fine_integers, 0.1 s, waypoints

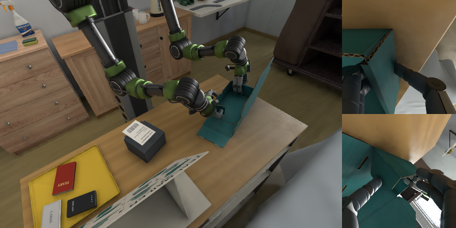R 582 33 882, -10 84 -54, -78 27 57, 56, tips 0 -37 145, 12 36 147, -12 36 147. L 599 235 839, 28 -15 -95, 3 99 -15, 2, tips 0 -1 139, 12 -22 145, -12 -19 146. Base. Camera 867 -492 1430, -52 46 -72, 71 70 -8
58218,3348,88175,-11434,22208,12799,5563,0,-3717,14539,1151,3557,14659,-1151,3555,14663,59940,23491,83911,145,28491,-2199,205,0,-140,13943,1151,-2172,14550,-1152,-1938,14551,0,0,0

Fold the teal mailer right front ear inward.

55943,5361,87927,-11887,21217,12956,5627,0,-3759,14540,1151,3485,14651,-1152,3479,14655,59843,23446,82916,195,28582,-2058,0,0,-1942,12752,1151,274,13623,-1152,319,13597,13,13,9
